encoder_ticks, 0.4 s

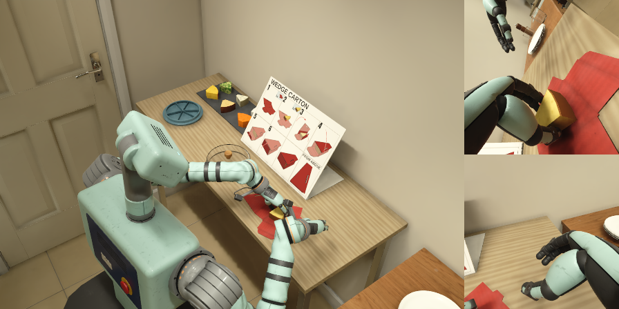R joints 20 12 -16 117 25 -94 119, 525 -132 108, 48 57 -67, 70 -71 -11, 40, tips 13 13 104, 18 66 105, 4 65 105. L joints 47 27 -44 83 77 -56 -23, 540 13 24, 29 -11 -95, -21 96 -17, 35, tips 13 -14 104, 18 -63 105, 4 -60 105. Torso joints 288. Base. Camera -286 -695 1249, 49 57 -66, 75 -66 -2
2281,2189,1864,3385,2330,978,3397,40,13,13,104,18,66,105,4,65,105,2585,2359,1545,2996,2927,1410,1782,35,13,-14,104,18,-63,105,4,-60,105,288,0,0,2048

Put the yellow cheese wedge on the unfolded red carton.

2281,2189,1864,3384,2330,979,3397,40,13,13,105,18,66,105,4,65,105,2582,2357,1544,2991,2926,1414,1777,40,13,-11,104,18,-66,106,4,-64,105,288,0,0,2048
